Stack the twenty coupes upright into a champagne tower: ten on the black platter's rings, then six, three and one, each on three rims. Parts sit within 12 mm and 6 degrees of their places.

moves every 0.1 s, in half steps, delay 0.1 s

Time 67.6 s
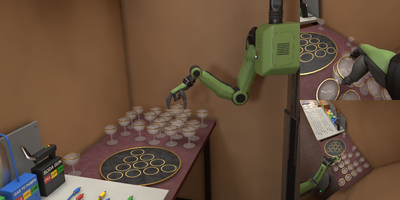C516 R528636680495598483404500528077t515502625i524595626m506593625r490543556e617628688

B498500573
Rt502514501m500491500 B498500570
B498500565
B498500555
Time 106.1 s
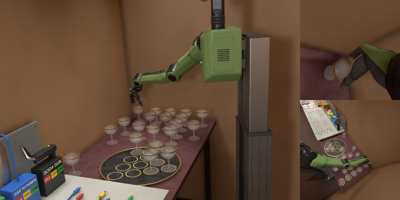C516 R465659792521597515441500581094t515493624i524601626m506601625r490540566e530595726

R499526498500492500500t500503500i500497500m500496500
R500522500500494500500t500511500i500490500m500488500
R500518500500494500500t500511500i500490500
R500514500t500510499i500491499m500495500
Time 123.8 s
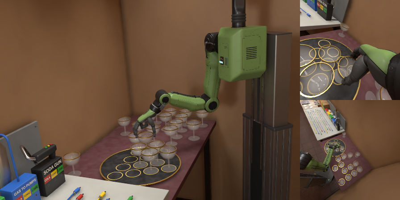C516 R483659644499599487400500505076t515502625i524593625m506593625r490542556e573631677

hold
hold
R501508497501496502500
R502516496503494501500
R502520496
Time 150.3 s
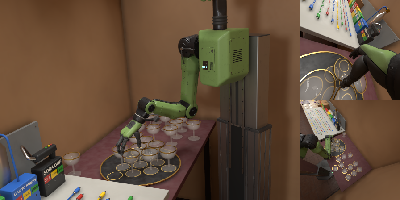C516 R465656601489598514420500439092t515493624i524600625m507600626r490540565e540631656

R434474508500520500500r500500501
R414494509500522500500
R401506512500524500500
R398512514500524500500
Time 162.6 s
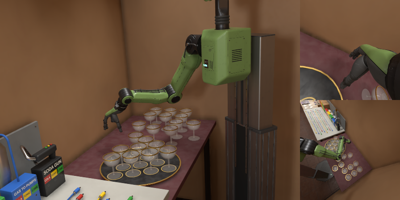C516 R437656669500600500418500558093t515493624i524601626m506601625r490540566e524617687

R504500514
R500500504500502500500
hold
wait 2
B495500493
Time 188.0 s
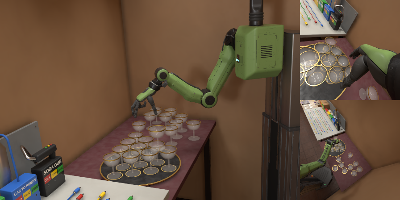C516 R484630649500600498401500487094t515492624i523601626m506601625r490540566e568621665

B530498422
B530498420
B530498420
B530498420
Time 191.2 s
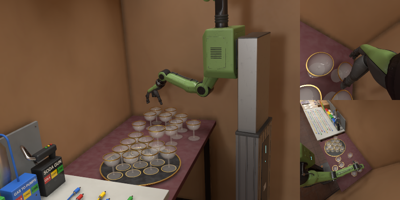C516 R496654773507599509419501558094t514492624i523601626m506601625r490540566e574620717

R505522523
hold
R502502503
R500500500500500500500
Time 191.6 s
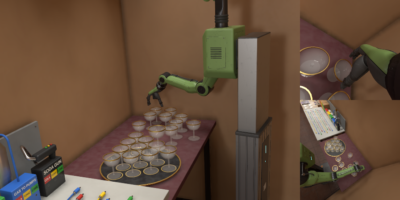C516 R497658777507599511419500559094t514492624i523601626m506601625r490540566e574619719

R500500500
R500500500
R500510500
R500522500
R500530500
R500528500500498500500t500505500i500497500m500496500
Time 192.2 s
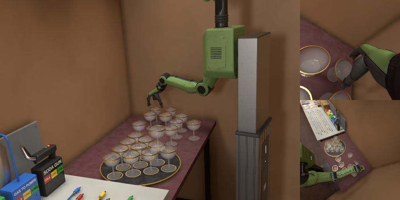C516 R497660777507599510419500559094t515492624i523601626m506601625r490540566e574619719

R499524498t500512500i500489500m500488500
R499518498t500512500i500489500m500488500
R500514500t500509500i500491499m500495500
R502510499t501506501i500503500m500499500r500500499
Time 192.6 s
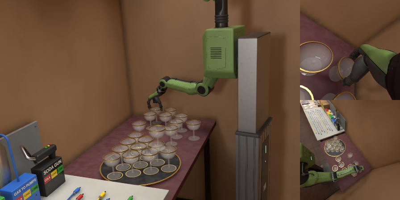C516 R497666777507599511419500558080t515499624i523593626m506594625r490540566e574619718

R502508499t501513502i500500501m500496500r500500497
Rt501518502i500496502m500492500
Ri500493501r500500497
Rt500516500i500491500m500489499r500500497
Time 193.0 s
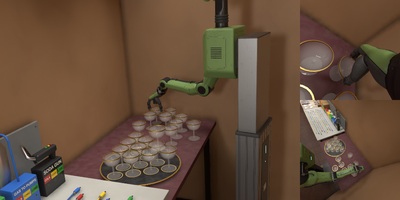C516 R497667777507599511419500558078t515502625i523594626m506595625r490540564e574619718

hold
R500494500m500489500r500500497
R500484500t501517500i499493501m500490500r500501497
R500466500
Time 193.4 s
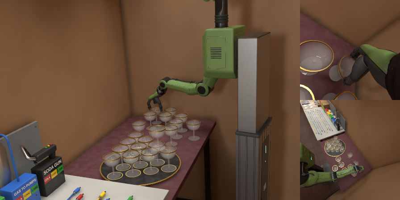C516 R497666777508599510419500558077t515501625i524592626m507594625r490540560e575619718

R498448501r500501497
R496426498500502500500
R491406494500500500500
R480398484500494500500r500501499
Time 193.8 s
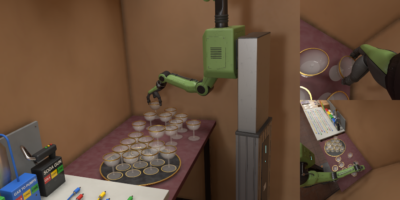C516 R496654777507599511419500559077t515502625i523593626m507594625r490541557e574619719

R469404472500490500500
R458418456499482498500
R453434440499476498500
R457454435500474500500
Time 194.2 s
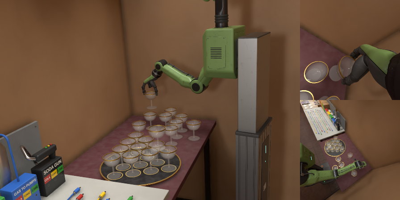C516 R489634770507599511414500550077t515502625i523593626m507594625r490542556e566615719

R468474437500476500500
R480488453500482500500
R488494470500490500500
R495498484t499516500r500501500
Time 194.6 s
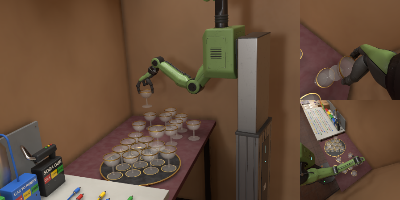C516 R483629759505599513407500537077t515502625i523593626m507594625r490542556e560614713

hold
R499500498500500500500
hold
hold
B498500506
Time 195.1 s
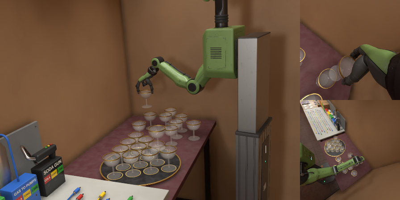C516 R483629757505599512406500535077t515502625i523593626m507594625r490543556e559614712

B494500516
B490500529
B486500539
R500498496 B482499549
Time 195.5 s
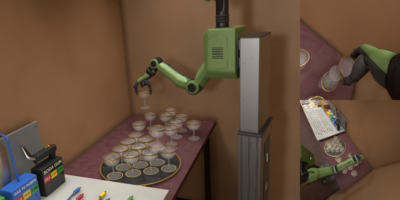C516 R479629751504599512405500531077t515502625i523593626m507594625r490543556e558614709

B479499558
B476499564
B474498570
R502498499 B473498575
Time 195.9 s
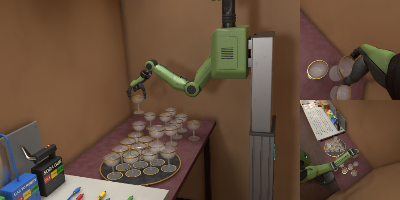C516 R470629725502599513401500515077t515502625i523593626m507594625r490543556e555614697

B473498576
R499498498500500500500 B472498576
B472498577
B474498574
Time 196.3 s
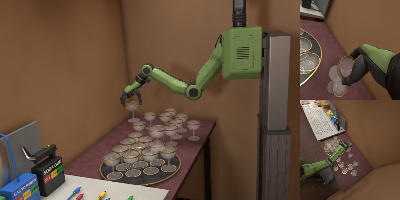C516 R464629688499599513400500491077t515502625i523593626m507594625r490543556e553614681

B476498569
B478498561
B480499553
R501500502 B484499544
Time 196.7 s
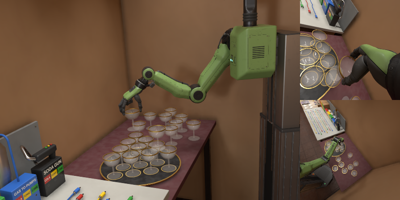C516 R467629654496599512404500470077t515502625i523593626m507594625r490543556e555614666

B488499535
R498500501 B492499525
R498500501 B496499513
R499500503
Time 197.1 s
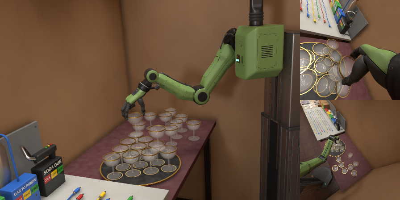C516 R472629638495599512408500460077t515502625i523593626m507594625r490543556e558614659

hold
hold
hold
B500500500
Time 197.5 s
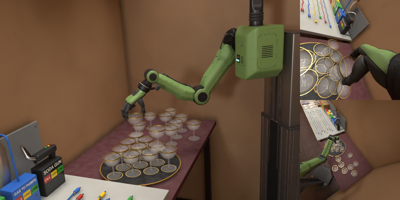C516 R471629637495599512408500460077t515502625i523593626m507594625r490543556e558614658

R501498494500498500500
R501498487500496500500
R505498473500490500500t501517501
R508500460500486500500
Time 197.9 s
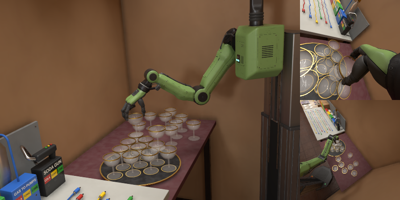C516 R472629636495599512409500459077t515502625i523593626m507594625r490543556e558614658

R512498440500480500500
R515498422500474500500
R515498415500472500500
R515500418500472500500
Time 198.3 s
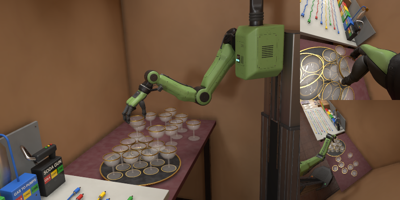C516 R474629624493599511416500446077t515502625i523593626m507594625r490543556e559613650

R514504432500478500500
R511512450500484500500
R506516472498492501500
R503516489
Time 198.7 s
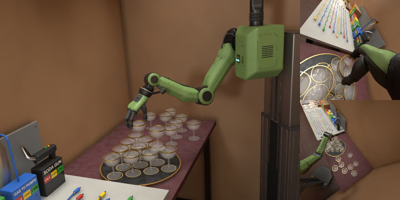C516 R476631610492599510426501432077t515502625i523593626m507594625r490543556e560611642

R502510496
hold
hold
hold
